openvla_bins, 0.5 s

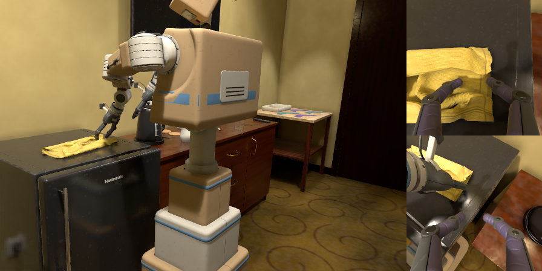R -329 -99 1529, -58 80 18, 1 -21 98, 33, tips 0 -25 146, 0 24 146. L -473 7 1479, -51 77 39, 41 -18 89, 44, tips 0 31 146, 0 -30 147. Base. Camera 1232, 5 -97 -22

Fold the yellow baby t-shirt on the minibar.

128 128 128 128 128 128 65 128 128 128 128 128 128 127 131 129 128 128 128 89 128 128 128 128 128 128 128 128 128
